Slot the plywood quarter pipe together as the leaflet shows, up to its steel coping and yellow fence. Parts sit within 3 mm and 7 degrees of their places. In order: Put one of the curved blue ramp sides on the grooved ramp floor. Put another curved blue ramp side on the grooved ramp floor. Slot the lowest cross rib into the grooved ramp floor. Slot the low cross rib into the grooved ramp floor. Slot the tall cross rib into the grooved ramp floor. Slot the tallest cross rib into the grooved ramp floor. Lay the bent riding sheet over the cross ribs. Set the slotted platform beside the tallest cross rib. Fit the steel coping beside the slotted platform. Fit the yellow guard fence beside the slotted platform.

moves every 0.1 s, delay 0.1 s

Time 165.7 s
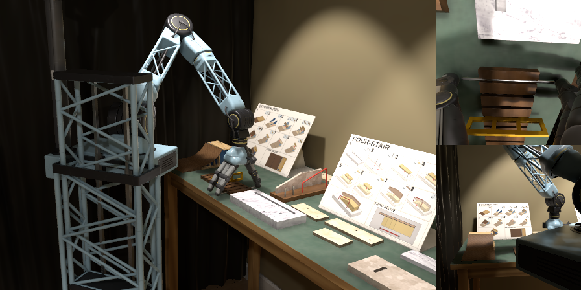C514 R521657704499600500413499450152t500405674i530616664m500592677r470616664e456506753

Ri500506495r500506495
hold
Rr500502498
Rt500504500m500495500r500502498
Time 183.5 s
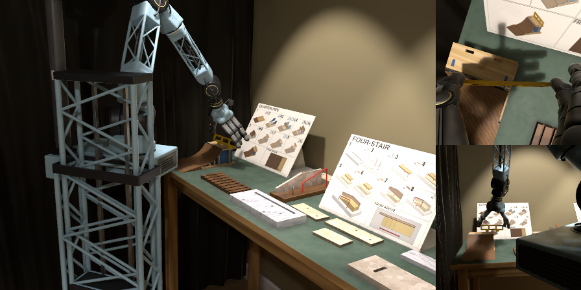C514 R510626801526590534569507428148t500413677i530604672m500585678r470604672e431477727

R500499536499514502500
R500499539499515502500
R499499534499513501500
R499500524499508500500
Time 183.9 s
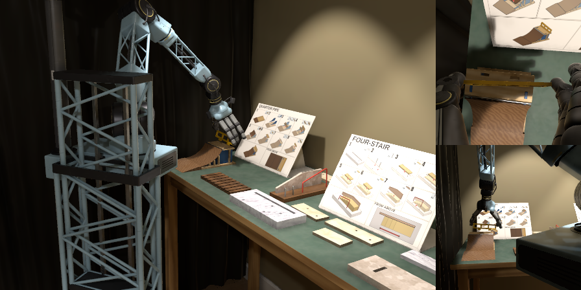C514 R510626816530592527553508416148t500413677i530604672m500585678r470604672e417488742

R500499511500504500500
R501499504
hold
hold
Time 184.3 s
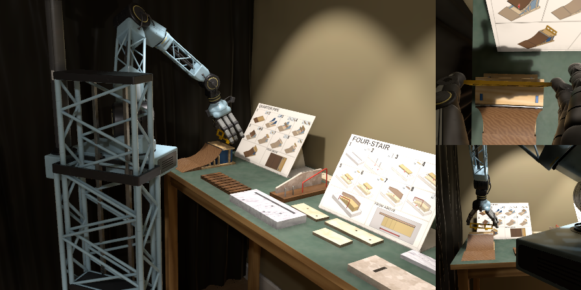C514 R509626821531592525548507413148t500413677i530604672m500585678r470604672e411495748

hold
R500501499501500498500
R499502499501500495500
R497503499501500491500
R496504498502500488500
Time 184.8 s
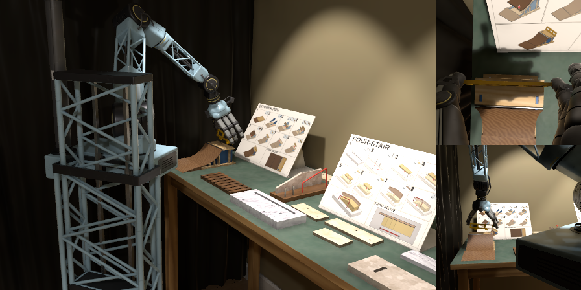C514 R509626821533591526549507413148t500413677i530604672m500585678r470604672e410495748

R495505499502500488500
R497504498502501489500
R497504499502501491500
R497504499501500492500
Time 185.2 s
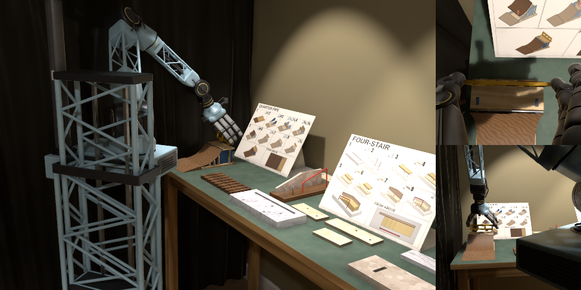C514 R508628820547584528549501413148t500413677i530604672m500585678r470604672e401498749

R498502499501500494500
R499502499501500496500
R499501499
hold
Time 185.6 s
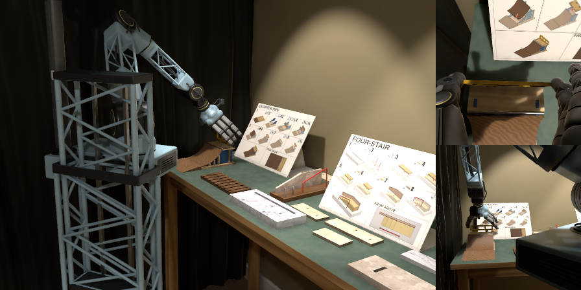C514 R507629820554579529549498413148t500413677i530604672m500585678r470604672e396500750

hold
Rt500503501m500493502
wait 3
R500500501
R500501501
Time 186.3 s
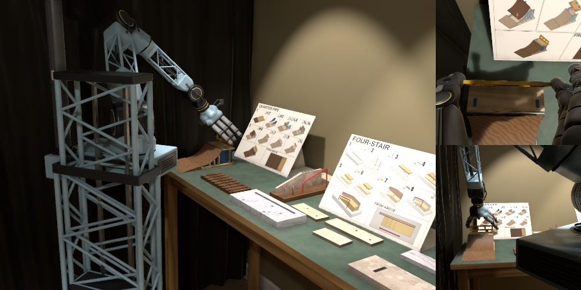C514 R507629820554579529549498413148t500413677i530604672m500585678r470604672e396500750

hold
R500502500
R500502500
R500502500
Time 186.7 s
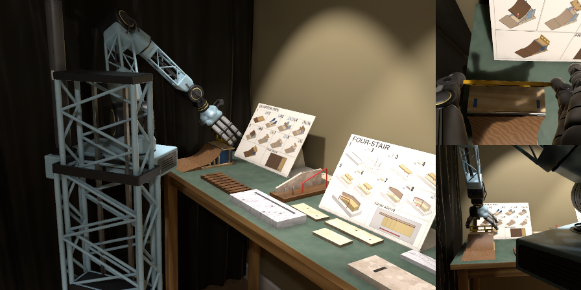C514 R507630820554579529549498413148t500413677i530604672m500585678r470604672e396501750

hold
R500501499
hold
hold
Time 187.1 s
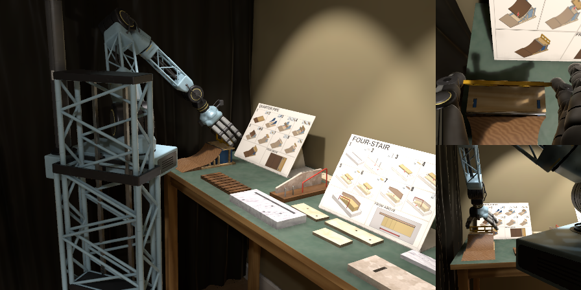C514 R507630820554579529549498413148t500413677i530604672m500585678r470604672e396501750

hold
hold
R500502500
R500504500
R500505500
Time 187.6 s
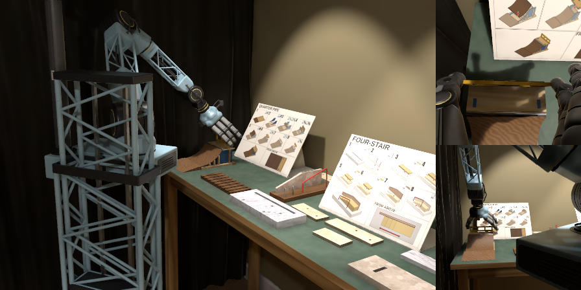C514 R507631820554579529549498413148t500413677i530604672m500585678r470604672e396501750

R500504500
hold
hold
hold
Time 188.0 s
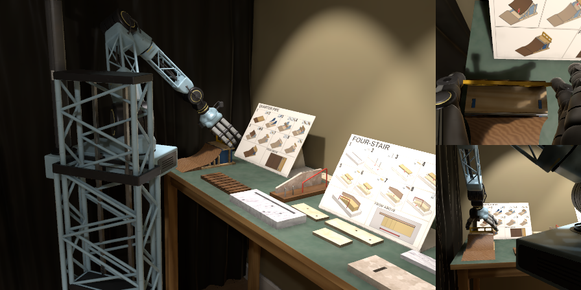C514 R507632820554579529549498413148t500413677i530604672m500585678r470604672e397501751

hold
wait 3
R501501500t500502501m500495502
Rt500501500m500498500
Rt500499500m500501500
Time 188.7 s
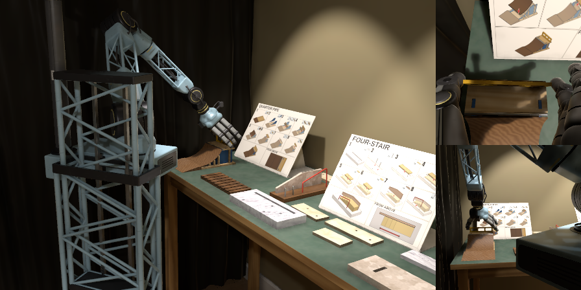C514 R507632820554579529549498413149t500413677i530604672m500585678r470604672e397501751

hold
Rm500501500
Rt500499501
Rm500502500
hold
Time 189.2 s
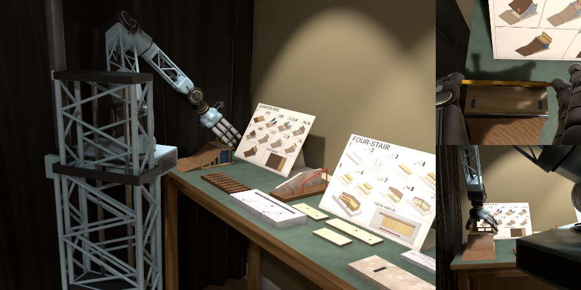C514 R507632820554579529549498413152t500411676i530604672m500587678r470604672e397501751

hold
Ri500501499m500501501r500501499
Ri500503498r500503499
R500498500i500504498r500504498
R499497500
